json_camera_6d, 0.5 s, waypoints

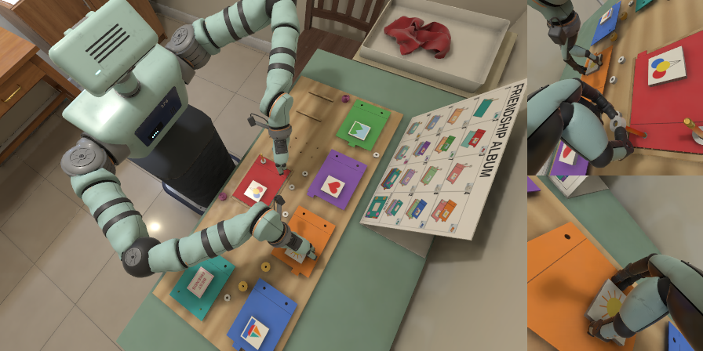R 105 204 707, 13 36 93, 84 46 -29, 58, tips 13 7 105, 18 79 107, 4 76 105. L 55 -32 766, 13 36 93, -11 -92 37, 6, tips 15 -25 90, 15 -51 91, 5 -38 53. Base. Camera 1551, -13 -36 -93
{"right": {"position": [0.105, 0.204, 0.707], "rotation": [0.529, -0.813, 0.242, 0.839, 0.459, -0.292], "gripper": 0.058, "thumb": [0.013, 0.007, 0.105], "index": [0.018, 0.079, 0.107], "middle": [0.004, 0.076, 0.105]}, "left": {"position": [0.055, -0.032, 0.766], "rotation": [-0.985, 0.150, 0.080, -0.111, -0.923, 0.370], "gripper": 0.006, "thumb": [0.015, -0.025, 0.090], "index": [0.015, -0.051, 0.091], "middle": [0.005, -0.038, 0.053]}, "base": [0.000, 0.000, 0.000]}

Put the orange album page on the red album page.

{"right": {"position": [0.105, 0.205, 0.709], "rotation": [0.521, -0.818, 0.243, 0.844, 0.453, -0.288], "gripper": 0.036, "thumb": [0.014, 0.025, 0.103], "index": [0.018, 0.068, 0.106], "middle": [0.004, 0.066, 0.104]}, "left": {"position": [0.057, -0.026, 0.777], "rotation": [-0.986, 0.149, 0.078, -0.118, -0.943, 0.310], "gripper": 0.000, "thumb": [0.017, -0.036, 0.086], "index": [0.017, -0.042, 0.087], "middle": [0.005, -0.037, 0.053]}, "base": [0.000, -0.001, 0.000]}
